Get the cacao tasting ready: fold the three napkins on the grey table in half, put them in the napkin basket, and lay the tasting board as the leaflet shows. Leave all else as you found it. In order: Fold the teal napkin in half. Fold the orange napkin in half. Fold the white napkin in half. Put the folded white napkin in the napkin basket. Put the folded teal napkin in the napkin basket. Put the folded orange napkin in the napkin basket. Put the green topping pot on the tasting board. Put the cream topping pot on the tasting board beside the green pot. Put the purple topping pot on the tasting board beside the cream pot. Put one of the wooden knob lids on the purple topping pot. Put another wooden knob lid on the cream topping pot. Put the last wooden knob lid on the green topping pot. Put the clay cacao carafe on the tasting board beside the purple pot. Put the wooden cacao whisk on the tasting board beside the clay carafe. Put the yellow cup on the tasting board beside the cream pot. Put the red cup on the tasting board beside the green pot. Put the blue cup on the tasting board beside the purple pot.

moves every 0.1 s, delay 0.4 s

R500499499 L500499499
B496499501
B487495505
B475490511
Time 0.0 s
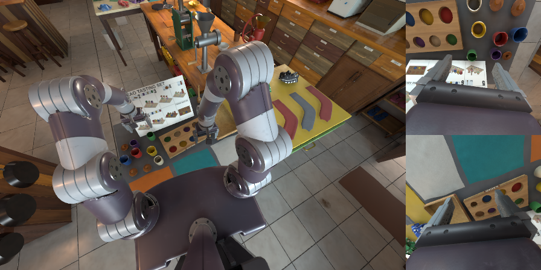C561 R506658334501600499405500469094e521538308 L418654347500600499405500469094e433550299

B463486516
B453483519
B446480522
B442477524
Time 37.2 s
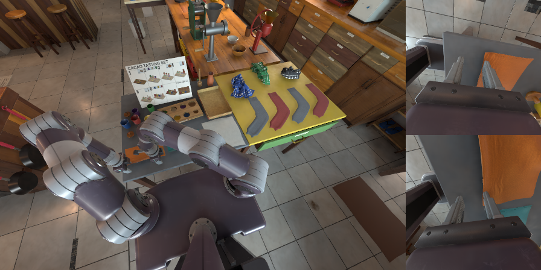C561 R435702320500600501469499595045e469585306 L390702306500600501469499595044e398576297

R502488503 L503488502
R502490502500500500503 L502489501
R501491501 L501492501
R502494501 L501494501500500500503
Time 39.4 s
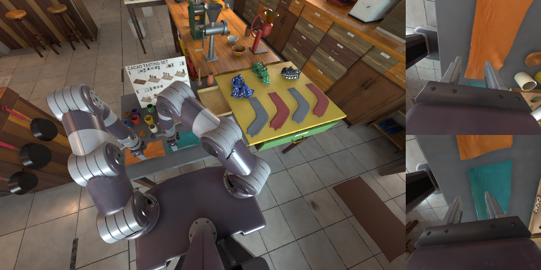C561 R463689340499600500469500595052e487568320 L418689326499600500469500595052e425563310

R546499516 L546499517
R546499516 L545499517
R545499517 L545500516500501499500
R545499517 L546500516
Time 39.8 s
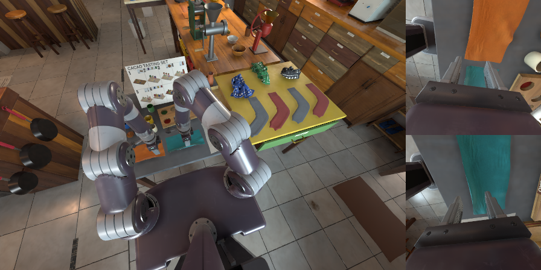C561 R482688347499600500470500595052e497565328 L437689333499600499469500595052e440564315

R546499516500501499500 L546499517
R546499516 L545499517
R545500516 L545500517
R545500517 L545500517
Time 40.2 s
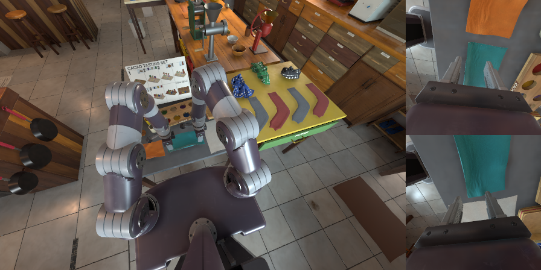C561 R500688355499600500470500595052e510564335 L455689341499600499470500595052e455566316

R545499517 L544499516501501499500
R545499516 L544499516
R545500516 L544501516
R545501516 L544502517
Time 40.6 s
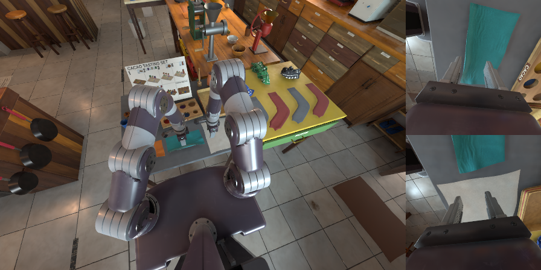C561 R519688362499600500471500596052e524565340 L474689349499600499470500595052e467570317

R544505516501501498500 L543506516
R543509515 L542511516
R541514514 L540515514
R538517513 L537517513
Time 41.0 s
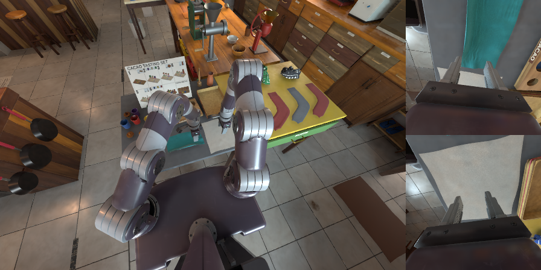C561 R538689369499600500471500596052e538567343 L493690356499600499471500596052e477577316

R528520510 L528521509
R517522506 L517523506501501499500
R508521503 L507522502
R502516501 L501517501
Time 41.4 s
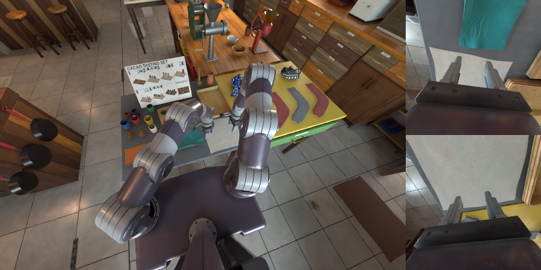C561 R555695376500600500472500596052e550574346 L510696363499600499471500596052e486592317

R500508499 L499509499
R499502499 L499502499
hold
hold
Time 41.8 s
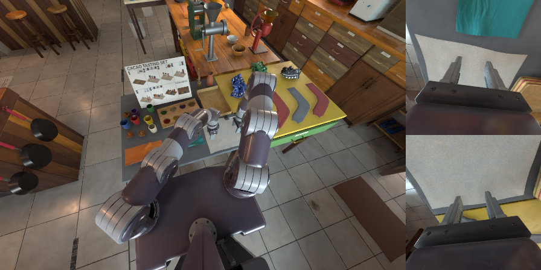C561 R560704378500600500472500596052e553582349 L514705365499600499472500596052e488605316

hold
hold
L498500499
R498498498 L497500498
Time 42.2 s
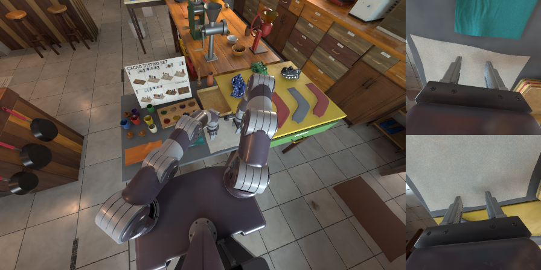C561 R560705378500600500472500596052e553583349 L514705365499600500472500596052e488605317

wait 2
R499499499
hold
R499500499
R499502499 L499501499
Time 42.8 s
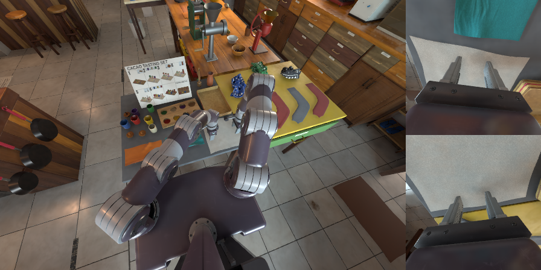C561 R559704378500600501472500596052e553583349 L514706365499600500472500596052e488605317

R499503499 L498503499
R499504498499501501500 L498504499500500499500
R499503498 L499503499
R499501499
L499500498500500500497
L499500499500500500496
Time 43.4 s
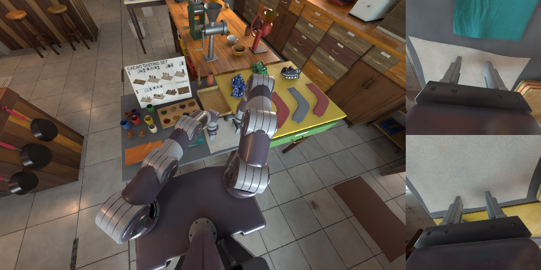C561 R559706378500600500472500596052e553585349 L514707365500600500472500596052e487607317

hold
L500500498500500500503
hold
hold
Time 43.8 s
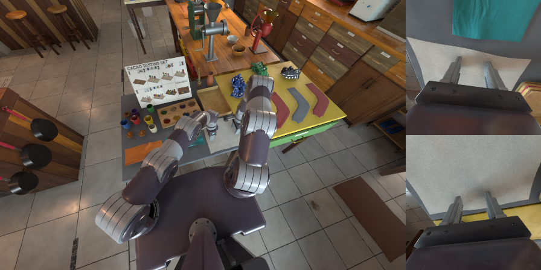C561 R559707378500600499473500596052e553585350 L513707365500600500472500596049e487607317

hold
R500500499
R500501499 L499501499
R499502499 L499502499
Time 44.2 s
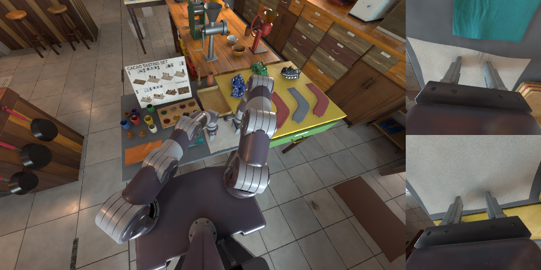C561 R559707378500600500473500596052e553585350 L514707365500600499472500596051e487607317

R499502499
R499502499
R499502499500500500492 L499502499500500500492
hold
R499502499501500500490
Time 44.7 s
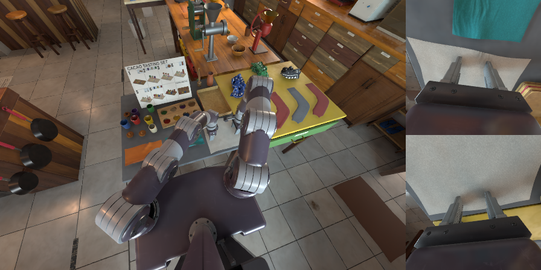C561 R559707378500600500473500596052e553586350 L513707365500600499472500596051e487608317

hold
R499502500500500500509
L500503498
R499501498500500501492 L500503498500500499494
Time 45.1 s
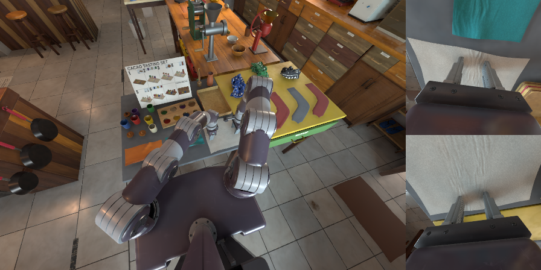C561 R559708378500600500472500596037e553586351 L514707366500600499472500596044e487608318

L499502498
R499502499 L499502498500500500500
R499502499
R499502499501500500494 L499502498500500500493
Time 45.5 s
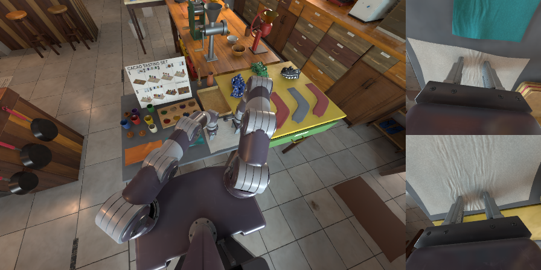C561 R559707378500600499472501596038e553586350 L514707366500600500472500596039e487608317

hold
R499501500500500500493 L499503499500500500493
hold
R499502500501500500494 L499502499500500500493
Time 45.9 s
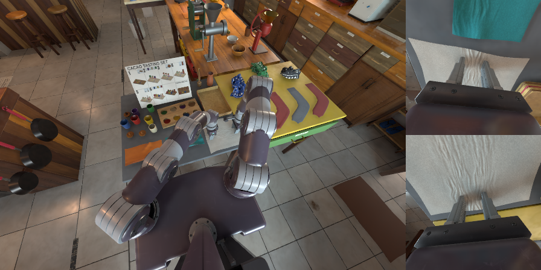C561 R559707378500600500472500596033e553586350 L514707366500600500472500596033e487608318

hold
R499502499500500500493 L499502498500500500493
hold
R499501499500500501494 L499503498500500500494
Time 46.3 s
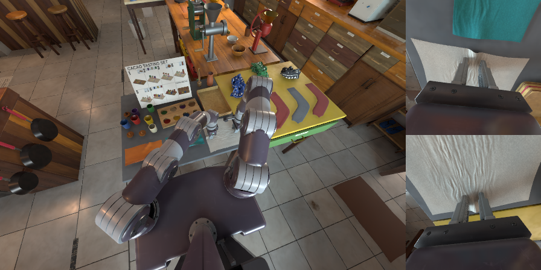C561 R559707378500600500473500596021e553586350 L514707366500600499472500596021e487608318

hold
R500502498500500500495 L499503498500500500497
L499502498
R500502498
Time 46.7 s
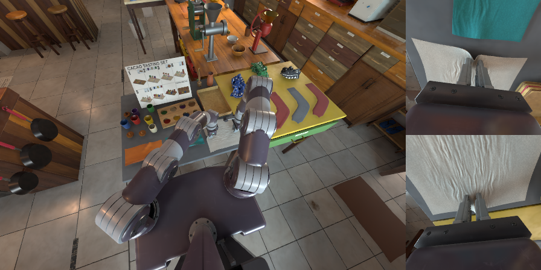C561 R559707378500600499472500596011e553586350 L514707366500600500472500596009e487608317

hold
L498503498
hold
hold
hold
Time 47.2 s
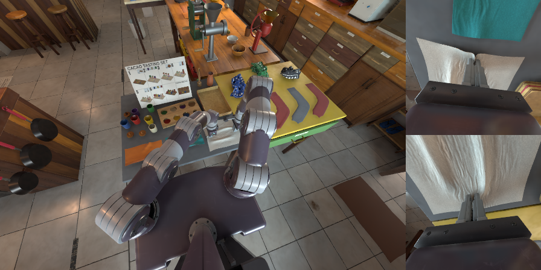C561 R559707378499600500472500596007e553586350 L514707366500600500472500596003e487608317

hold
hold
hold
R500501498 L498502498
hold
R500502498
L498503498
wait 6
L498502498
hold
L499503498
hold
hold
hold
L498502498
hold
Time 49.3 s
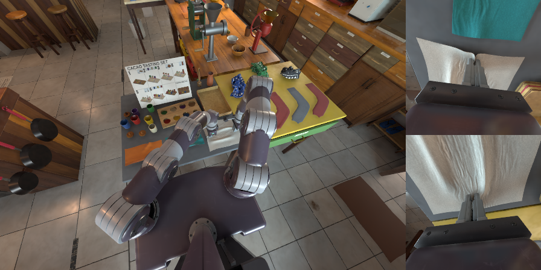C561 R559707378499600500472500596007e553586350 L514707366500600500472500596003e488608317

L498503498
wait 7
L498502498
hold
hold
L499503498
hold
hold
hold
hold
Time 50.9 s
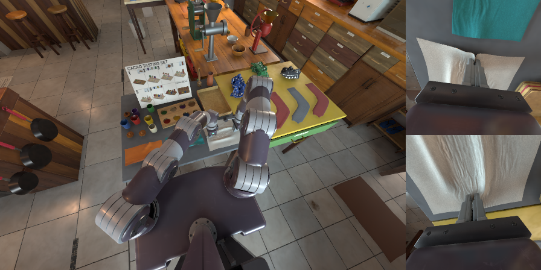C561 R559707378499600500472500596007e553586350 L514707366500600500472500596003e487608317

L498502498
hold
L498503498
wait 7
L498502498
hold
hold
hold
hold
hold
hold
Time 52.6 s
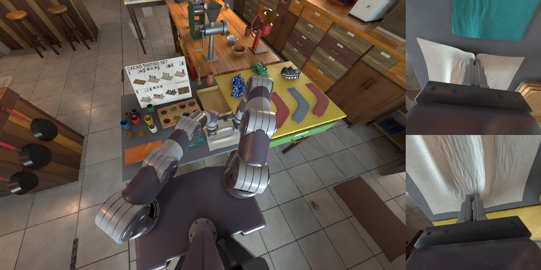C561 R559707378499600500472500596007e553586350 L514707366500600500472500596003e487608317

hold
R500497498 L499497498
R499491498500501499500 L500492498500501500500
R498483499501501499495 L500484499500501500495
R498478500501500499500 L499478498
R498476500 L499476499
R498476502500499500500 L499477500501500501500
R498477504501499501500 L498477503502499501500
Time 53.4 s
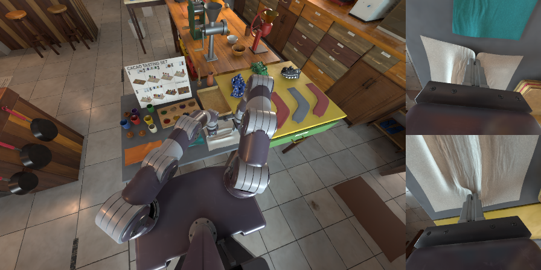C561 R558704377500600500473500596002e552583348 L514704365500600500473500596002e487604316

R498478506502499501500 L498478504502499501500
R497479508503499501500 L497479506503499501500
R496479509504499501500 L496479507503499501500
R496479509504499501500 L496479508504499501500
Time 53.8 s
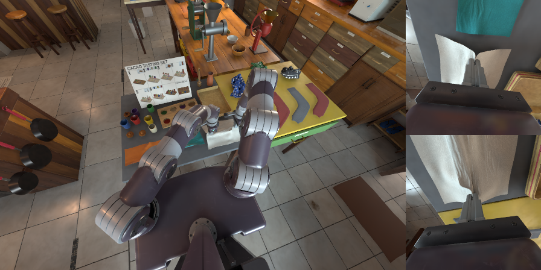C561 R558694379500600501472499596002e552575346 L514695366500600501472499596002e487595316

R496479510504499501500 L496479508504499502500
R496481512504499501500 L496481510505499502500
R495484514505499501500 L495484512505499502500
R494488517506499502500 L494488516506499502500
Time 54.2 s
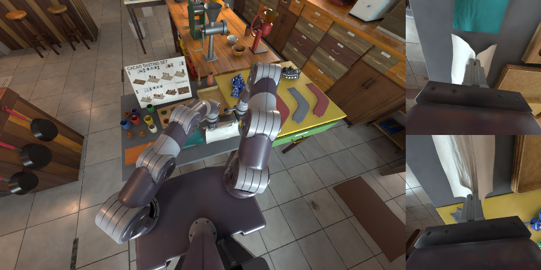C561 R557686383498600506471493595002e551568343 L513686369498600506471494595002e486589316

R493491519507500502500 L493491519507500502500
R493493519507500502500 L493494519507500502500
R494494517506500502500 L494494517506500502500
R495495512505500502500 L495495512505500501500
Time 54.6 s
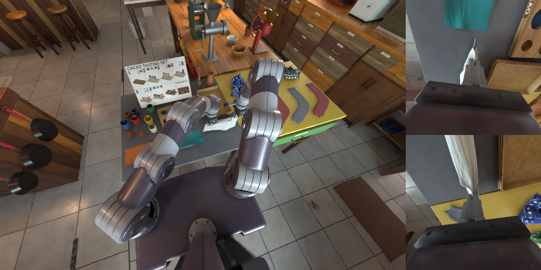C561 R555679390496599513469486594002e550565342 L511679375495599513469486594002e485586315

R496496508504500501500 L496497507504500501500
R498497503 L498498503
hold
R500499499
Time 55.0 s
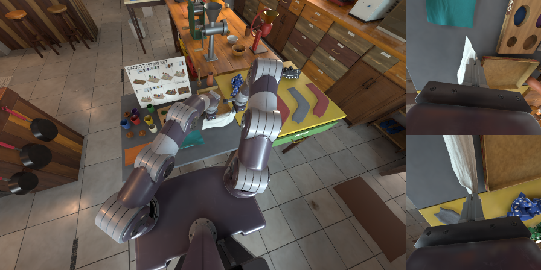C561 R552677397493598521470478593002e549565342 L508677383493598521470478593002e485588316

hold
R499499499
hold
hold
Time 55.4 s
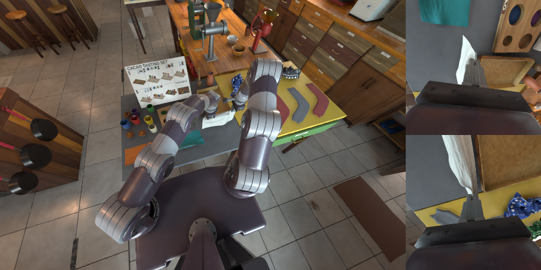C561 R552677398493597523470476592002e549566342 L508677384492597523470476592002e485588316

hold
hold
hold
hold
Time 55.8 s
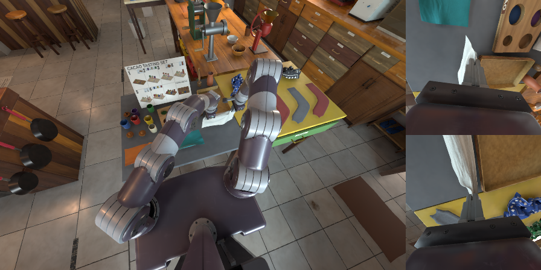C561 R552677398493597523470476592002e549566342 L508677384492597522470476592002e485588316

hold
hold
hold
hold
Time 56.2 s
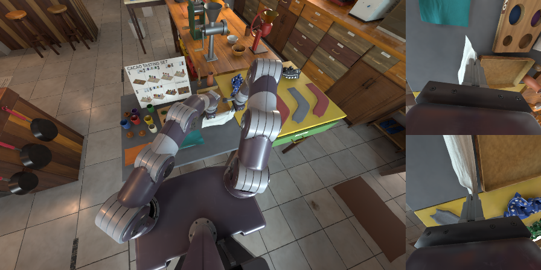C561 R552677398493597523470476592002e549566342 L508677384492597522470476592002e485588316

hold
hold
hold
R500501496 L500501496
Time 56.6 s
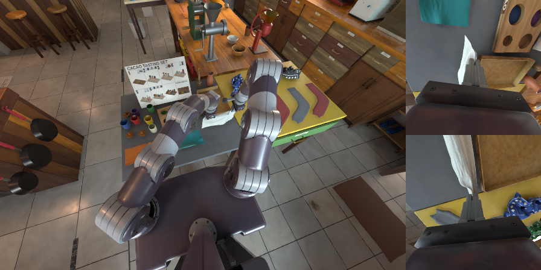C561 R552677398493597523470476592002e549566342 L508677384492597522470476592002e485588316

R502505492499500500500 L501504492499500499500
R503507488 L502506488
R503509486498500499500 L503508485498500499500
R504509484498500499500 L504509484498500499500
R504509483497500499500 L504509483497500499500
R504509484498500499500 L504509483
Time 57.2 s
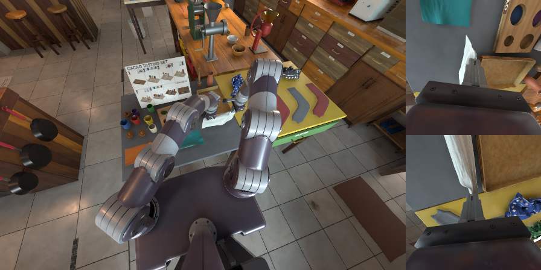C561 R553679396493597522470477593002e550566342 L509679381493597522470477593002e485587316

R504510484498500499500 L504509484498500500500
R504511485498500499500 L503511485497500499500
R504511486498500499500 L503511486
R503512487498500499500 L503512487498500499500
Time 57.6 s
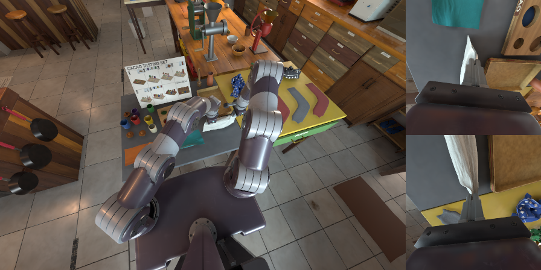C561 R554683390494598518470481593002e551567342 L511683376494598519470481593002e487586315

R503512487498500499500 L503512487
R503513487498500499500 L503513487498500500500
R503513487 L503513487498500500500
R504513488499500499500 L503513487498500499500
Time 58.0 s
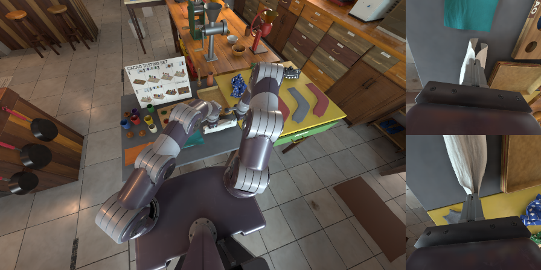C561 R556688384495599515470484594002e552570343 L512688370495599516469484594002e488588314

R504513488499500499500 L502513488
R503513488 L502513488499500499500
R502513488499500499500 L502514488
R503512488498500499500 L503513487499500500500
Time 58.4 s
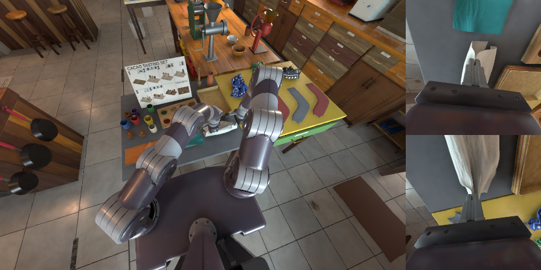C561 R558694380496599513469486594002e554574344 L514694365495599513469487594002e490590314

R503512487 L503512487498500500500
R503511488499500500500 L503511488
R503509489 L502509489499500499500
R502506491499500499500 L501506491
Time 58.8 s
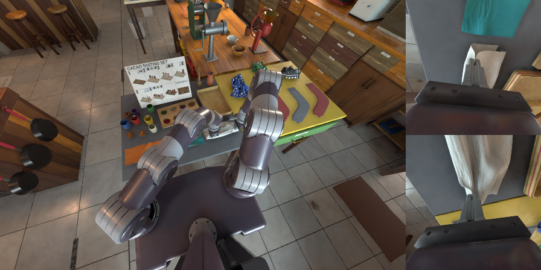C561 R559700375497599511469489594002e555578345 L515700361496599511469488594002e492593313

R501503493 L501504493
L500503496499500500500
R500502496
hold
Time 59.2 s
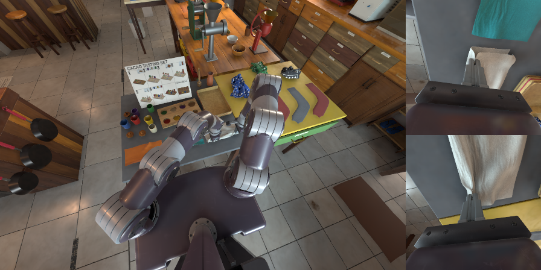C561 R561705371497600509469490595002e556581345 L517705357497600509469490595002e493595312

hold
R499501494498500501510 L497500495499500501510
R500499490497500501533 L498498492498500501533
R502497489497500500500 L500497489498500500500
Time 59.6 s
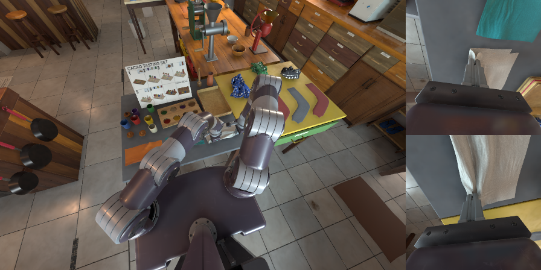C561 R561705371498600509469490595002e557581345 L518705356498600509469491595002e493596313

R502495487497500499509 L502495488497500500509
R502493487497500499500 L502493487496500500500
R502491488496500499500 L502491489496500499500
R502490492496500499500 L501489492497500498500
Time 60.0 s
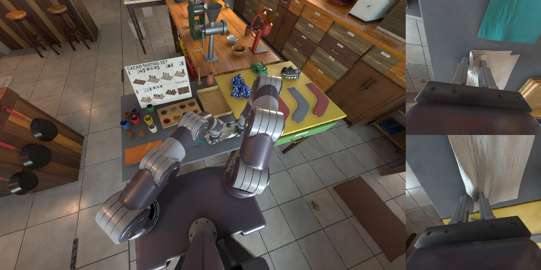C561 R561705368497600507469493595035e558580345 L517705354497600507469492595035e493594312

R501488496497500499500 L500488496497500499500
R499486499 L499486499
R498486501499500500503 L499486501499500500503
R499487501 L499488501
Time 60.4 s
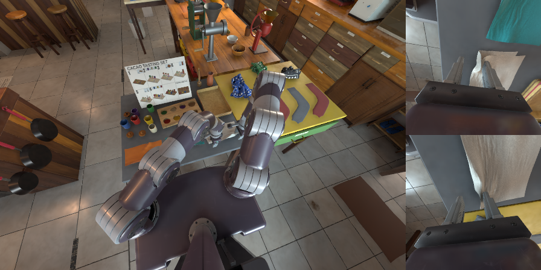C561 R563702364499600502469498595044e558576345 L519702350498600502469497595044e494591311

R499489501 L499489502
R499492501 L499491501
R499494501 L499494500
R499496500
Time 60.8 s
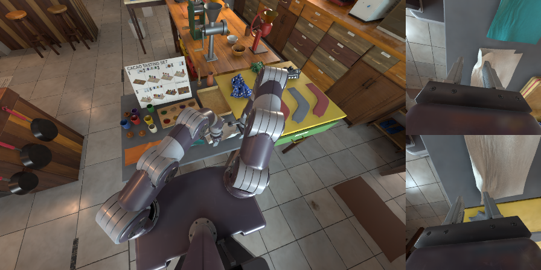C561 R563697364499600499469500595047e557572344 L519697350499600500469500595047e493587311

L499498499
L499499499
hold
hold
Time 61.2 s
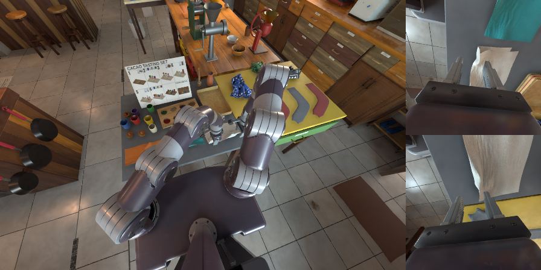C561 R563694365499600499469500595047e557570343 L519694350499600500469500595047e492586311

hold
R500502501500500499497 L499502500500500499497
R500505503500501499494 L498504502500500499494
R499507505 L497507504
R499509506501500500500 L498509504
R500511505 L498511503
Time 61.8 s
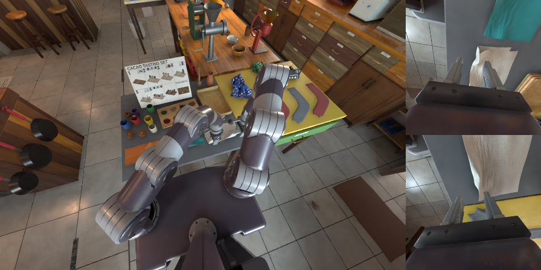C561 R563694365499600499469501595046e557571343 L518694351499600500469500595044e492586311

R500511504501500499500 L498512502
R500512502 L499512501
R499512501 L499513500
R499511499 L499512500
